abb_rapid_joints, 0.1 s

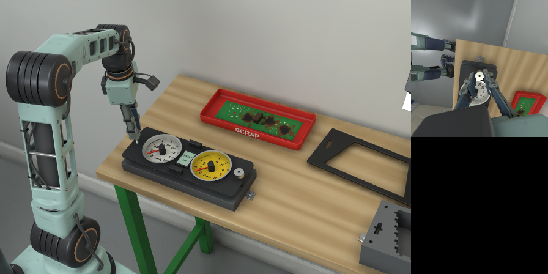R joints -7 8 17 113 -3 60 -97, 398 150 74, 0 -1 -100, 85 53 0, 22. Torso joints 256. Base. Camera -358 -755 1163, 53 47 -70, 59 -80 -9
MoveAbsJ [-7.1,8.1,16.6,113.0,-3.0,59.6,-96.8], vmax, fine, tool0;
g_MoveTo 22.0;
Set_torso [256.2];
Set_base [0.0,0.0,0.0];

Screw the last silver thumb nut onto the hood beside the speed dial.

MoveAbsJ [-7.0,8.4,16.6,113.4,-3.0,59.1,-96.9], vmax, fine, tool0;
g_MoveTo 12.0;
Set_torso [254.9];
